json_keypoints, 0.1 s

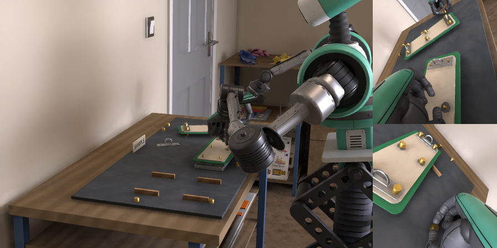R 433 -427 11, 0 0 -100, 94 33 0, 3, tips 17 32 107, 18 57 109, 6 43 74, -10 40 66, -21 39 59. L 391 -1 55, 0 0 -100, -50 87 0, 11, tips 18 -29 106, 17 -65 108, 7 -43 72, -10 -40 62, -22 -40 56. Base. Camera -3 1742 600, 28 -92 -26, -96 -29 1
{"right": {"points": [432.7, -426.9, 131.0, 421.7, -430.9, 11.0, 443.4, -423.2, 10.9], "thumb": [17.1, 32.2, 106.8], "index": [18.3, 57.2, 109.0], "middle": [6.1, 43.3, 73.9], "ring": [-10.3, 40.3, 65.7], "little": [-21.2, 39.3, 59.3]}, "left": {"points": [391.0, -1.0, 175.4, 383.5, 12.1, 55.4, 398.8, -14.6, 55.4], "thumb": [18.1, -28.6, 106.2], "index": [17.4, -65.4, 107.8], "middle": [6.7, -43.3, 71.6], "ring": [-9.9, -40.3, 62.1], "little": [-22.1, -40.1, 55.8]}, "base": [0.0, 0.0, 0.000]}

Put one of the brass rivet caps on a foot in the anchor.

{"right": {"points": [432.9, -427.1, 133.6, 423.3, -430.4, 13.6, 442.1, -423.8, 13.6], "thumb": [18.1, 35.2, 104.8], "index": [19.2, 52.2, 106.0], "middle": [6.1, 43.3, 70.9], "ring": [-10.3, 40.2, 63.6], "little": [-21.2, 39.3, 57.3]}, "left": {"points": [438.9, -15.2, 183.0, 431.2, -2.2, 63.0, 446.8, -28.8, 63.1], "thumb": [17.1, -28.6, 106.2], "index": [17.3, -65.5, 107.8], "middle": [6.7, -43.3, 73.1], "ring": [-9.9, -40.5, 64.9], "little": [-21.1, -40.1, 57.8]}, "base": [0.1, 0.1, 0.000]}
